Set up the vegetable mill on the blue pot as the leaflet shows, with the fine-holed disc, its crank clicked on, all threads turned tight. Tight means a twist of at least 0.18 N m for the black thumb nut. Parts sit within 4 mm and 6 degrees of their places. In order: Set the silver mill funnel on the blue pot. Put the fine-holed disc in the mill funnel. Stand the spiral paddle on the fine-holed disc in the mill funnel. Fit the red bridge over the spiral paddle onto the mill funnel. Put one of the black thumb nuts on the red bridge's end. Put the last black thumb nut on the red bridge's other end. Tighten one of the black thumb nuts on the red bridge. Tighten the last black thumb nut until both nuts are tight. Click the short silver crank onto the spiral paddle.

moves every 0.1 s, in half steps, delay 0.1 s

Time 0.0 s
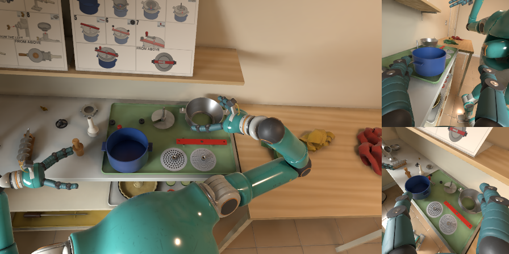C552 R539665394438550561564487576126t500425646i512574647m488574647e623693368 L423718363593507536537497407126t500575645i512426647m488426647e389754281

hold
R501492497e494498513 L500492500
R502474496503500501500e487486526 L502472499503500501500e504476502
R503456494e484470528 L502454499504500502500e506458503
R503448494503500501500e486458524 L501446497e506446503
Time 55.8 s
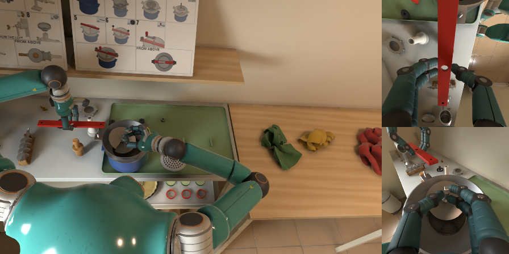C552 R468713400422541547552500586004t500490645i512513646m488509646e583700347 L416706402500600500506500400020t500518645i512480646m488480646e349662372

hold
R500500500499488494500
R500500500500474488500
R503498505502468487500
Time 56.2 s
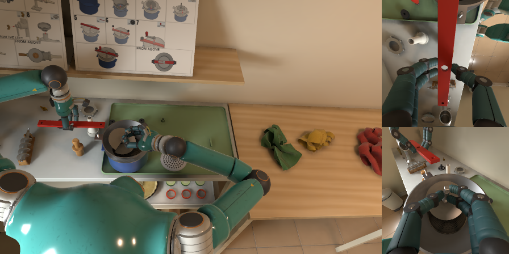C552 R468714400421544542546499589004t500490645i512513646m488509646e583697348 L416706402500600500506500400020t500518645i512480646m488480646e349662372

R504498507499466487500
R504496507499466487500
R501496506501466486500
R499498503501464486500
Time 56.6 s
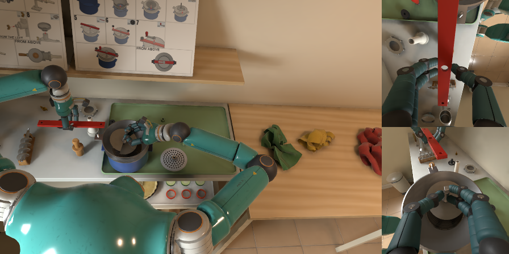C552 R468713401418553520520495598004t500490645i512513646m488509646e582680354 L416706402500600500506500400020t500518645i512480646m488480646e349662372

R499496503501462486500t500506498i500492497
R499496503499462487500
R499496503499464487500 Lt500483493i500516494m500516494
R499496503501464486500
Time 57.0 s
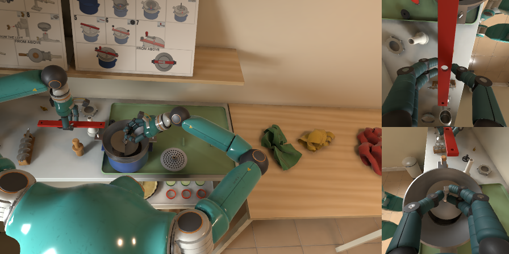C552 R468713401421562497492494600004t500490645i512513646m488509646e576682360 L416706402500600500506500400020t500518645i512480646m488480646e349662372

R499498503501466486500
R499498503502470487500
R499498503501478490500
R501498502501486493500
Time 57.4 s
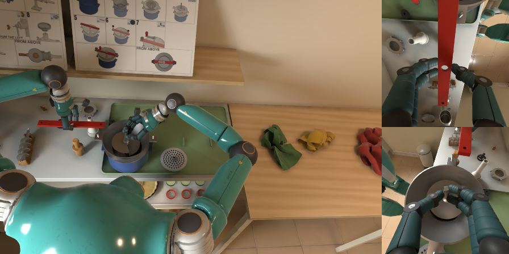C552 R468713401429568482471495596004t500490645i512513646m488509646e569681365 L416706403500600500506500400020t500518645i512480646m488480646e349662372

hold
R500500500
R500500500500500500500
hold
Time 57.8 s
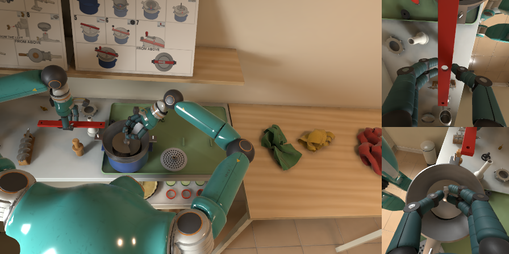C552 R468713401432570479467496594004t500490645i512513646m488509646e567680367 L416706402500600500506500400020t500518645i512480646m488480646e349662372

hold
R499502498500500496500
R498504497499500489500
R498508497500500491500
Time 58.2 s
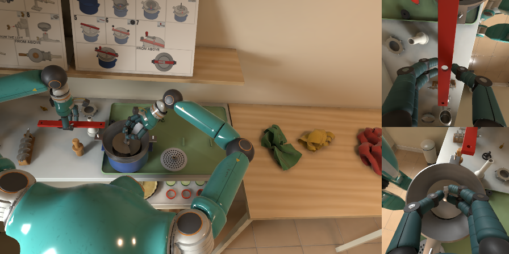C552 R468713401433571479467497594004t500490645i512513646m488509646e566679367 L416706402500600500506500400020t500518645i512480646m488480646e349662372

R499514498
R500518500
R500520500
R500514500
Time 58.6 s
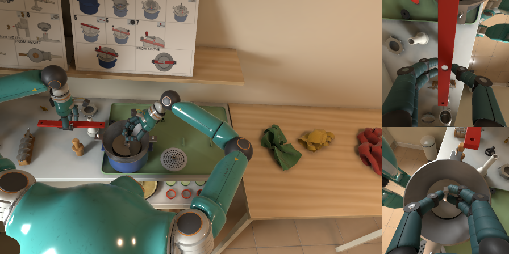C552 R468717401435573479467498594004t500490645i512513646m488509646e565680368 L416706402500600500506500400020t500518645i512480646m488480646e349662372

R500506500
Rt500507497i500491497
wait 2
Rt500504498i500496498m500498499
Rt500501500i500501500m500501500
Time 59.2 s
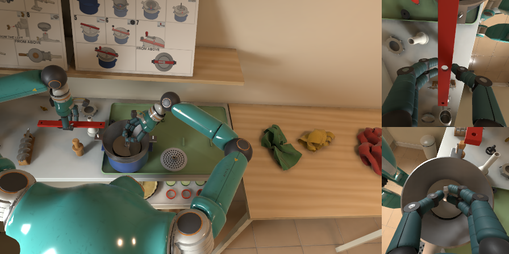C552 R468718401435573479467498594004t500490645i512512646m488509646e565680368 L416706402500600500506500400020t500518645i512480646m488480646e349662372

Rt500498500i500502500m500502500
R503496501t500497500i500503500m500503500
R511476503t500496500i500503500m500504500
R520454507t500499500i500499500m500501500
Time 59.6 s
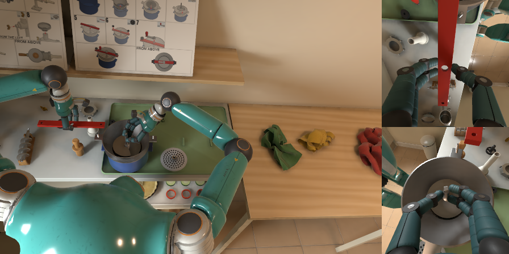C552 R468717401435573479467498594009t500488645i512515647m488511646e565680367 L416706402500600500506500400020t500518645i512480646m488480646e349662372

R528440509t500491500i500507500m500509500
R533438509500502500500t500488500i500510500m500512500e516462491 L503500501
R543446503499506503500t500488500i500509500e530466480 L520500503
R554462494498510504500 L542498506
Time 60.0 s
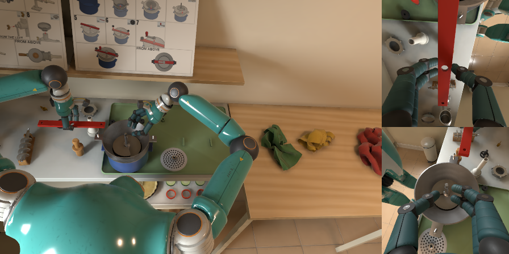C552 R475704402435573480468498595026t500478645i512522647m488520646e568674366 L417706403500600500506500400020t500518645i512480646m488480646e349662372

R573480486498518508500i500502500m500504500 L569498509
R587490478500526512500 L589498511503500501500
R597500472498530513500 L599498513
R600502469496530514500 L600498514503500501500e586488555
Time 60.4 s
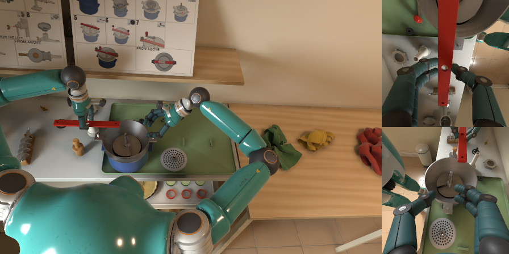C552 R494700398427568492486497599035t500474645i512525647m488525646e587673349 L435706405500600501506501400020t500518645i512480646m488480646e365665386

R600506469496530514500 L600498514e587474545
R598508470498530513500 L597498514e589482539
R593508473498528513500 L591502510503500501500
R582508474497524511500e536476401 L580506507
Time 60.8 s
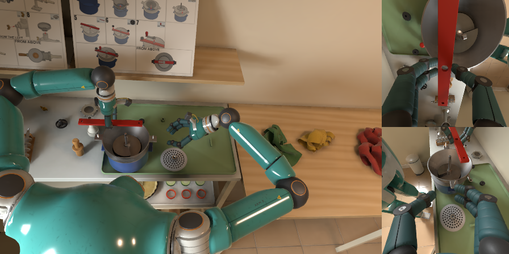C552 R515702392420560508509498600035t500473645i512525647m488526646e602671324 L456706408499600502506502400020t500518645i512480646m488480646e384661395

R559504483498518508500 L558504504
R538504490498512505500 L538504502
R519502494499506503500 L519504501
R508500498 L507502501502500499500
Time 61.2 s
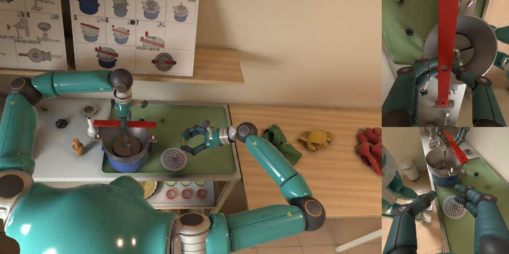C552 R524702389419556515519500598035t500473645i512525647m488526646e604668314 L465707408498600502506502400020t500518645i512480646m488480646e393662397

R502500499
R500502500500500500500 L500500500
hold
R500500500
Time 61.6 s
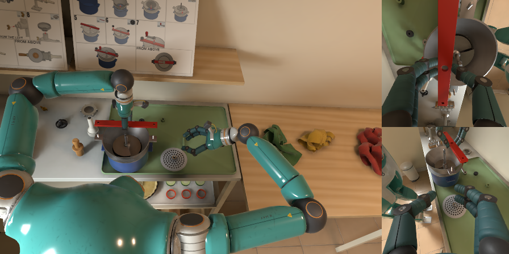C552 R525702389419556516519500598035t500473645i512525647m488526646e605667312 L466707408499600503506503400020t500518645i512480646m488480646e393662397

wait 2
L500500484
L500500468499500498500
L501500461499502498500
L500502463
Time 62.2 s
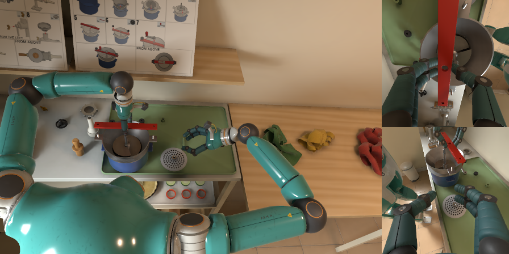C552 R525702389419556516519500598035t500473645i512525647m488526646e605667312 L466707405499600503506503400020t500518645i512480646m488480646e393662397

L501508477
L501512490
L501510497
hold
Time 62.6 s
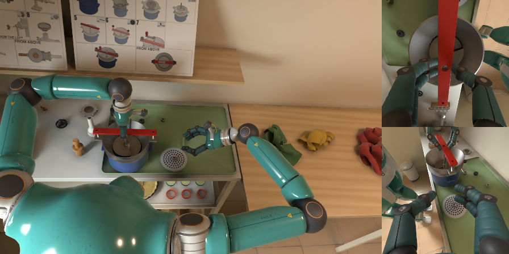C552 R525702389419556516519500598035t500473645i512525647m488526646e605667312 L466708400500600503505503400020t500518645i512480646m488480646e392663397

hold
L500500500
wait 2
L500502500
L499506498
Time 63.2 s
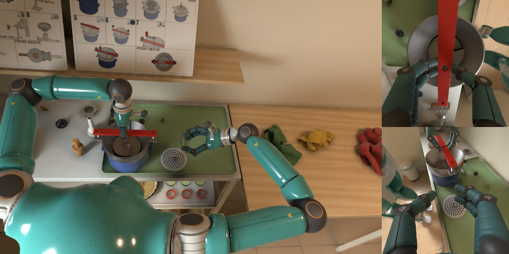C552 R525702389419556516519500598035t500473645i512525647m488526646e605667312 L466709399500600502505502400020t500518645i512480646m488480646e392663397

L499510498
L500510500
L500512500
L500512500
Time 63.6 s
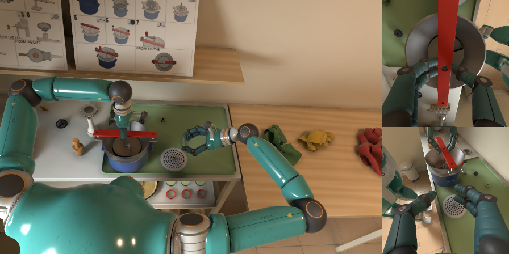C552 R525702389419556516519500598035t500473645i512525647m488526646e605667312 L466711399500600503505503400020t500518645i512480646m488480646e392664397

L500512500
L500510500
L500510500
L500512500
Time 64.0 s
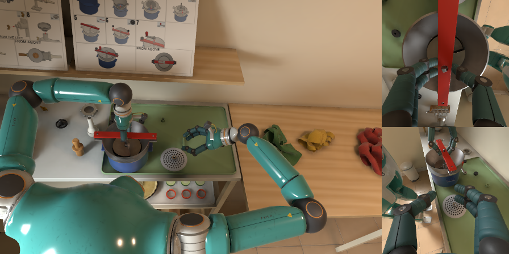C552 R525702389419556516519500598035t500473645i512525647m488526646e605667312 L466714399500600502505502400020t500518645i512480646m488480646e392666397

L500510500
L500510500
L500508500
L500508500
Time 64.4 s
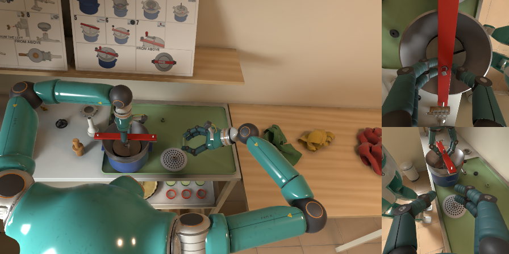C552 R525702389419556516519500598035t500473645i512525647m488526646e605667312 L466716399499600503505503400020t500518645i512480646m488480646e392667397

hold
L500502500
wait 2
Lt500491497i500508497m500508497
L500500500t500500501i500501500m500501500
Lt500501500i500498500m500498500
L500496500t500502500i500497500m500497500
L500476500t500503499i500496500m500496500
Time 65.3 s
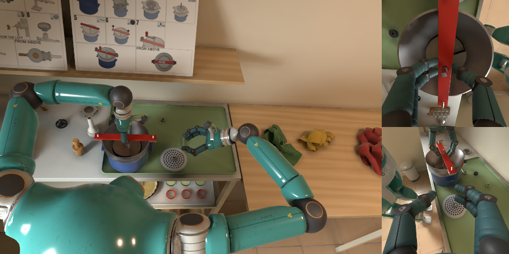C552 R525702389419556516519500598035t500473645i512525647m488526646e605667312 L466717399500600502505502400024t500520646i512479646m488479646e392667397

L500454500t500499499i500501500m500501500
L496444505502500499500t500503500i500499500m500499500
L491446508
L479460519504502500500
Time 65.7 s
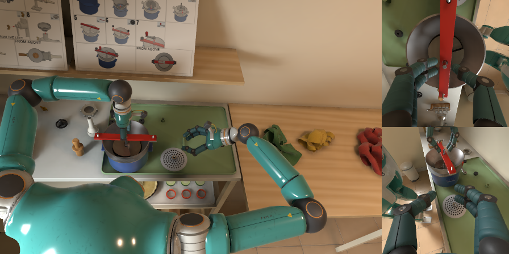C552 R525702389419556516519500598035t500473645i512525647m488526646e605667312 L465707400500600503505503400027t500522645i512478646m488477646e391661397

L465478531506504499500t500502500
L448498546508504498500
L436510557511504499500
L430522563512506498500
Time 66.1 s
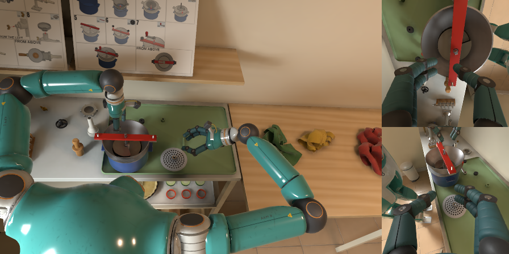C552 R525702389419556516519500598035t500473645i512525647m488526646e605667312 L458703406501600507503507400030t500524645i512477646m488477646e385661395

L431532565512506498500
L440546560512504498500
L452556553515504498500
L467572547515504498500
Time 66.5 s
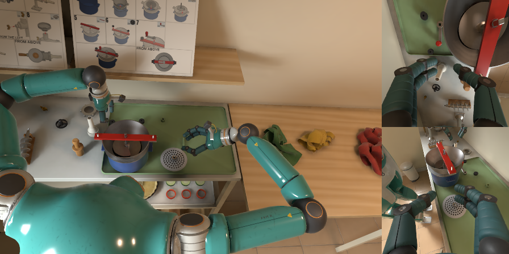C552 R525702389419556516519500598035t500473645i512525647m488526646e605667312 L444710420504599516500516401030t500524645i512477646m488477646e371665390

L481584543512506498500
L498590540511504499500e497538499
L510590538507504501500
L516582537500506504500
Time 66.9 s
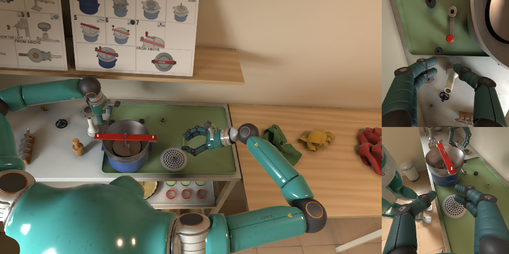C552 R524702389419556516519500598035t500473645i512525647m488526646e605667312 L440727430506597525497525403030t500524645i512477646m488477646e367673388

L517570538492510507500
L512546537484510509500
L502526531480510509500
L497512523482510505500
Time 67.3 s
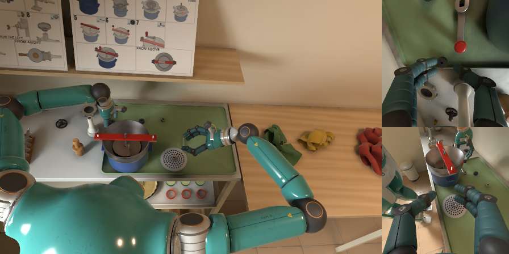C552 R525702389419556516519500598035t500473645i512525647m488526646e605667312 L443742438503598519490519402030t500524645i512477646m488477646e376680392

L496506514488506502500
L497502506493502504500
L499500503
hold
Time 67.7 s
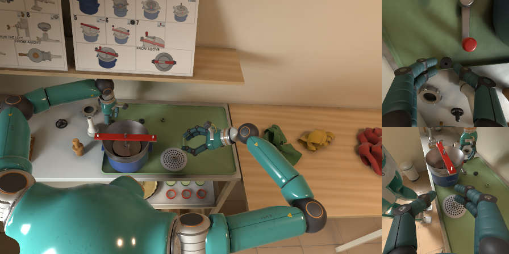C552 R525702389419556516519500598035t500473645i512525647m488526646e605667312 L442744442499600508485508402030t500524645i512477646m488477646e381680394

L498500501
hold
hold
hold
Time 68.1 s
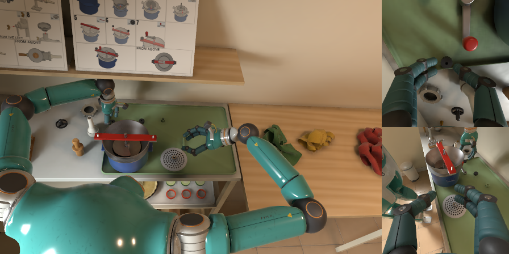C552 R525702389419556516519500598035t500473645i512525647m488526646e605667312 L442744442499600509485509402030t500524645i512477646m488477646e381680394

L502510499495500498500
L503520498490500499500t500496500i500504500m500504500
L502526499488500500500t500495500
L502524499488500500500i500504500m500504500
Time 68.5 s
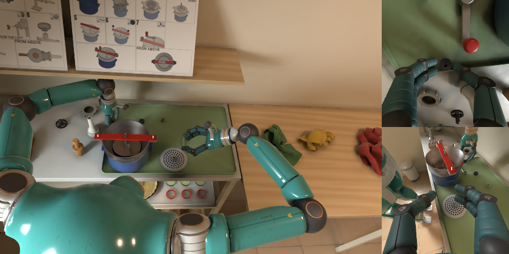C552 R525702389419556516519500598035t500473645i512525647m488526646e605667312 L442747441500600504485504401027t500523645i512478646m488478646e383682394

L499514498t500495500i500504500m500504500
Lt500495500i500504500m500504500
L498500501t500495500i500504500m500504500
Lt500501500i500504500m500499500
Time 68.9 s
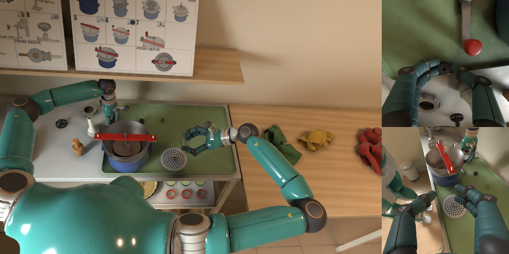C552 R525702389419556516519500598035t500473645i512525647m488526646e605667312 L442749441500600500485500401019t500518646i512483646m488481647e384683395

Li500504501
Lt500497499i500500499m500502499
Lt500492498i500502499m500505499
L502496499t500489497i500505498m500508498
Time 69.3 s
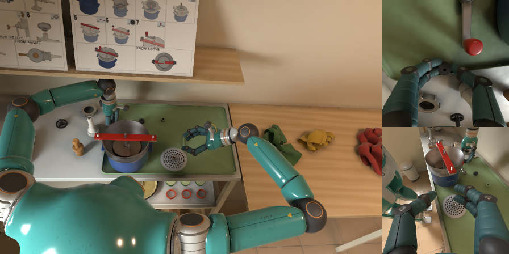C552 R525702389419556516519500598035t500473645i512525647m488526646e605667312 L442749441500600500485500401018t500518646i512485647m488481647e384683395

L502482499507500501500t500490497i500507498m500509498
L500468496516500500500m500510497
L497466479521498497500
L496468461523496492500m500510497
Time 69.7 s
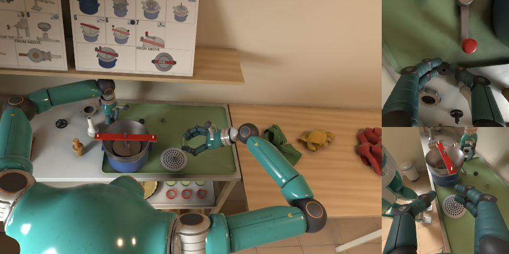C552 R525702389419556516519500598035t500473645i512525647m488526646e605667312 L442745441500600508485508401015t500516645i512486646m488481647e382681394

L494456453520496491500t500490496
L495438455515498494500
L503416464508500498500m500511497
L514402472500502500500m500511496
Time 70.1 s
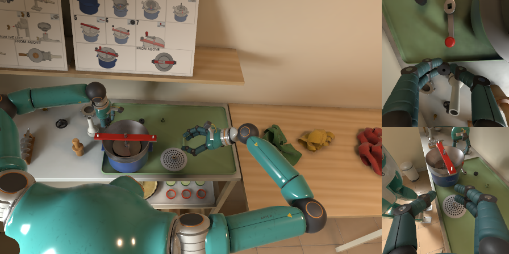C552 R524702389419556516519500598035t500473645i512525647m488526646e605667312 L441734431505598522488522403015t500516645i512486646m488481647e370676389

L526402476494502501500
L539414476492502502500
L556434468490502503500
L570452460490502503500
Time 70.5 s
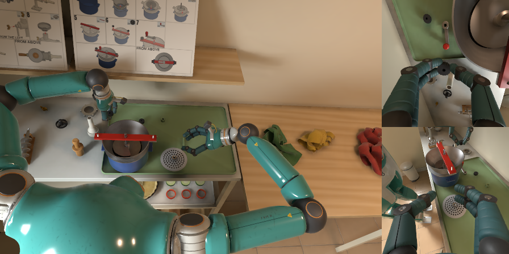C552 R525702389419556516519500598035t500473645i512525647m488526646e605667312 L448714425504598518486519403014t500516645i512486646m488481647e373667391

L584466454488502502500
L592478452488500502500
L598486449488500502500
L595490448489500501500
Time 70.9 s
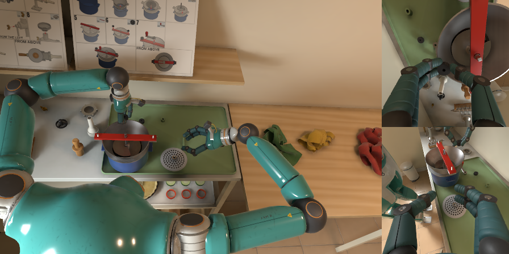C552 R525702389419556516519500598035t500473645i512525647m488526646e605667312 L469707413502600508485509402014t500516645i512486646m488481647e395663398

L591494450489500501500
L584496454489502501500
L565498465492502502500
L543498478496500500500
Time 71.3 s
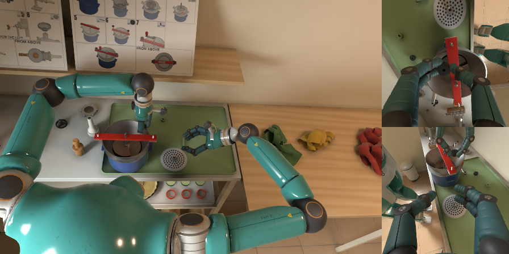C552 R525702389419556516519500598035t500473645i512525647m488526646e605667312 L485706404500600502484502401014t500516645i512486646m488481647e409662399

L521498488
L509498495
hold
hold
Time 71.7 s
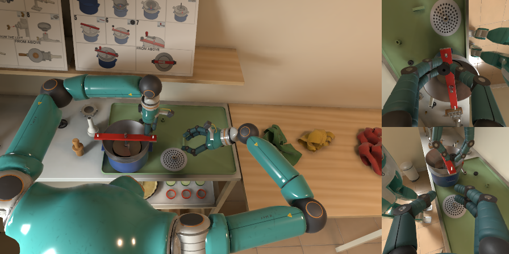C552 R524702389419556516519500598035t500473645i512525647m488526646e605667312 L489706402500600500484500401014t500516645i512486646m488481647e416662398

hold
L513506495
L525514491
L523514492
L513512495
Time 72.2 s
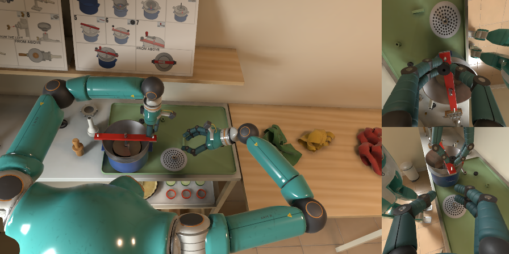C552 R525702389419556516519500598035t500473645i512525647m488526646e605667312 L492707401500600500484500401014t500516645i512486646m488481647e419663398

L503514498
L499516498
L500510500
hold
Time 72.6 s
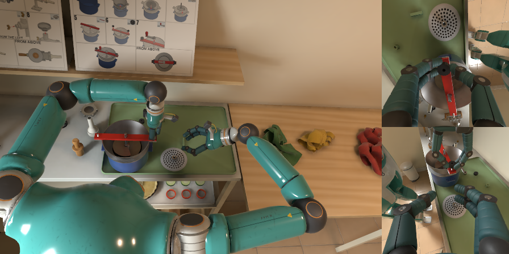C552 R525702389419556516519500598035t500473645i512525647m488526646e605667312 L493710400500600500484501401014t500515645i512486646m488481647e419664398

hold
hold
L499504498
L500508500t500490496i500504499m500512496
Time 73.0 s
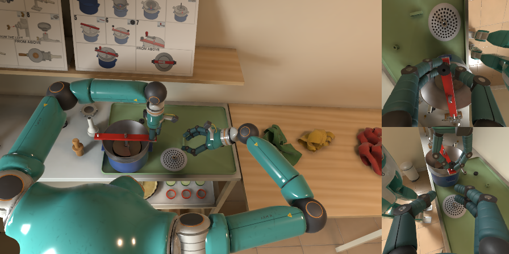C552 R525702389419556516519500598035t500473645i512525647m488526646e605667312 L493710400500600500484500401014t500515645i512487646m488481646e419664398

L500508500
Lt500492497i500503499m500509497
Lt500497499i500501500m500503499
Lt500501500i500499500m500499500
Lt500502500i500497500m500498500
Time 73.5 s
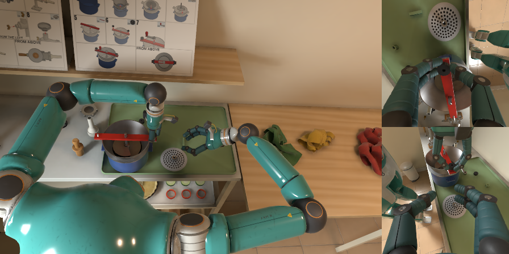C552 R525702389419556516519500598035t500473645i512525647m488526646e605667312 L493711400500600500484501401016t500516646i512486646m488480647e419665398

L500496500t500501500i500499500m500501500
L500478500t500501500i500498500m500499500
L501458502500498500500t500507500i500493500m500494500
L499454510501492502500i500492500
L494462522503482501500m500497500
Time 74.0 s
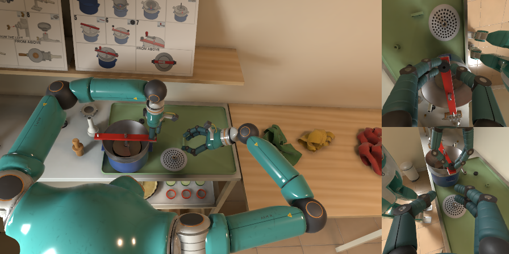C552 R525702389419556516519500598035t500473645i512525647m488526646e605667312 L493707400500600500485500401020t500519646i512483646m488478647e420662398

L491478537504470500500m500501500
L488496548505462502500
L485520559508452502500
L482538565512442500500
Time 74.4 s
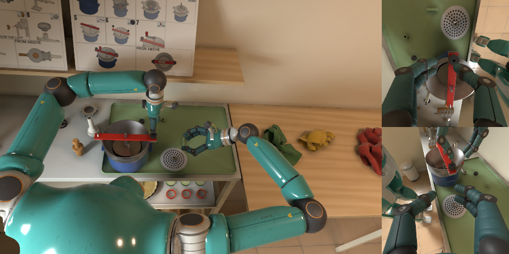C552 R525702389419556516519500598035t500473645i512525647m488526646e605667312 L492702408499600503505503400031t500524646i512477646m488476647e419659397

L479558565513436499500
L478574558515432498500
L476584551516432496500
L475588544517434493500
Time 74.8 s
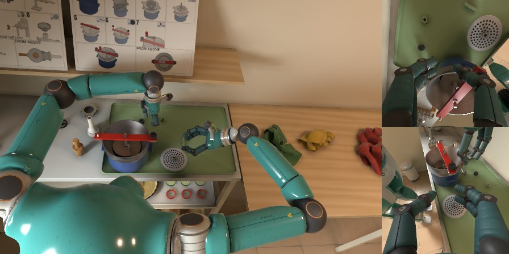C552 R525702389419556516519500598035t500473645i512525647m488526646e605667312 L487716423496599512555512418030t500524646i512477646m488476647e416666399

L471588542515434494500
L468586541511436491500
L466580542507440489500
L462568547505444488500
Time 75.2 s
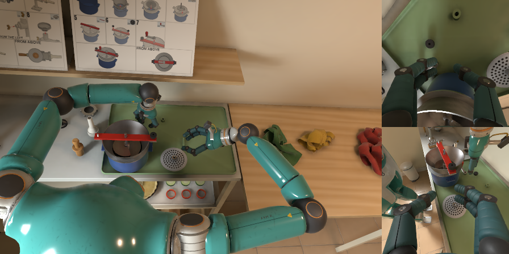C552 R525702389419556516519500598035t500473645i512525647m488526646e605667312 L482733431494598518585515449030t500524646i512477646m488476647e413673399

L468546553498454488500
L478528554490464487500
L492514546488478491500
L499508535490488494500
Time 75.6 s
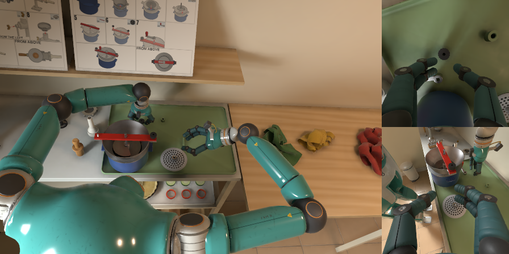C552 R524702389419556516519500598035t500473645i512525647m488526646e605667312 L475743442497599514598506482030t500524646i512477646m488476647e411680399

L503500521494494497500
hold
L501500502
hold
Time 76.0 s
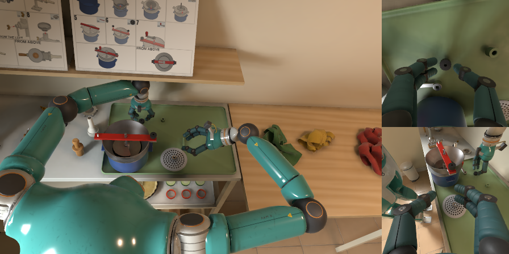C552 R525702389419556516519500598035t500473645i512525647m488526646e605667312 L475744447499600508599502488030t500524646i512477646m488476647e416681398

hold
hold
R490498503502498492500t500501500i500499500 L502510499495500498500
R481498506505494484500t500505499i500496499m500497500 L502520499490500499500t500496500i500504500m500505500
R469496511509488472500t500501500i500499500m500499500 L502524499488500500500t500495500
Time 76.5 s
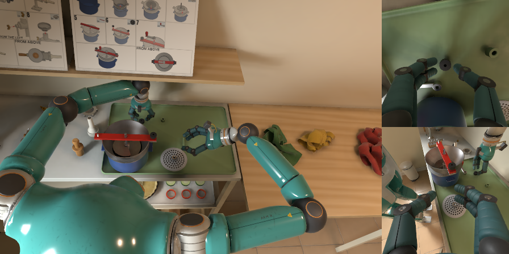C552 R524702389420558516519499598035t500474645i512525647m488526646e604667313 L476745447499600507599502488030t500524646i512477646m488476647e416682398

R462496515514482464500t500505499i500496499m500496500 L502520499490500499500t500495500i500504500m500505500
R461494516518476462500t500499500i500500501m500499500 L500512500495500498500t500495500i500504500m500506500
R458494515519470461500 Lt500495500i500504500m500505500
R460494514519468461500t500498501 Lt500495500i500504500m500506500
